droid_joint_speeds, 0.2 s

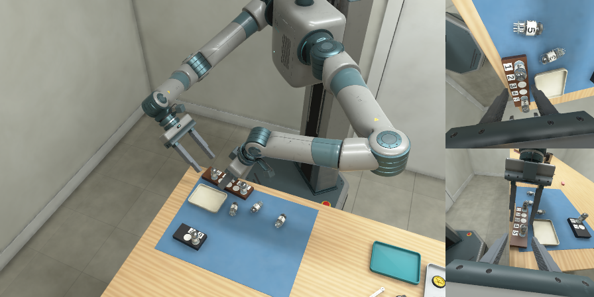R joints 66 -14 -57 55 -88 87 -67, 540 310 911, -45 58 -67, 79 61 0, 65. L joints 79 87 -88 126 -90 57 166, 480 388 885, 28 -36 -89, 79 62 0, 62. Torso joints 656. Camera 713 1228 1891, -18 -69 -70, -95 30 -5

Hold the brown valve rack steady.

[-0.08, -0.06, -0.06, -0.19, -0.02, -0.05, -0.21, 0.50, 0.15, -0.14, 0.18, -0.06, 0.17, 0.37, -0.02, 0.52, 0.000]
